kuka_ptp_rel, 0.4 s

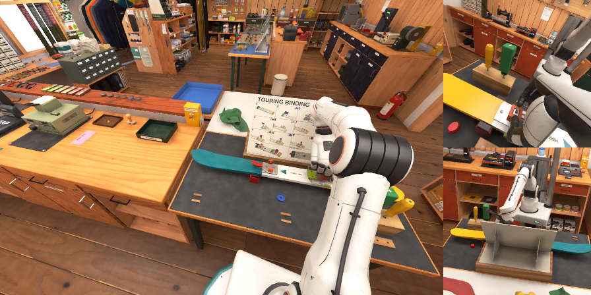R joints 0 39 73 -64 128 132, 593 -110 104, 5 -27 -96, -99 -15 -1, 14, tips 25 41 155, 25 90 157, 9 64 89, -14 60 80, -31 59 72. Torso joints 472. Base. Camera 18 185 700, 66 25 -70, 36 -93 0

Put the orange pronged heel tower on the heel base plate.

PTP_REL {A1 0.00, A2 0.24, A3 0.22, A4 0.48, A5 -0.71, A6 0.59}
GRIP(15.4)
SET_thumb({thumb_x -0.9, thumb_y -9.3, thumb_z 2.7})
SET_index({index_x -1.1, index_y 8.8, index_z 3.0})
SET_ring({ring_x 0.3, ring_y -1.1, ring_z 0.4})
